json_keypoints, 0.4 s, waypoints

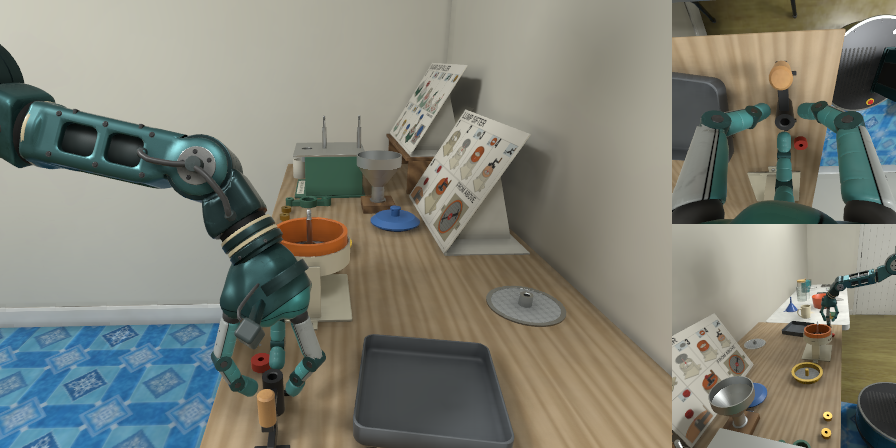R 483 -84 70, 0 0 -100, -83 55 0, 38, tips 0 -27 152, 24 14 152, -23 13 152. Base. Camera 537 -489 412, 4 93 -36, 100 -5 0
{"arm": {"points": [482.5, -84.2, 189.5, 506.9, -100.3, 69.6, 458.7, -68.4, 69.4], "thumb": [0.0, -27.4, 152.5], "index": [23.7, 13.7, 152.5], "middle": [-23.2, 13.4, 152.2]}, "base": [0.0, 0.0, 0.000]}

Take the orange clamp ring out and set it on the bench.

{"arm": {"points": [474.1, -85.7, 247.2, 503.3, -105.5, 127.4, 446.0, -66.1, 127.1], "thumb": [0.0, -35.5, 152.5], "index": [30.8, 17.7, 152.5], "middle": [-31.2, 17.4, 152.2]}}
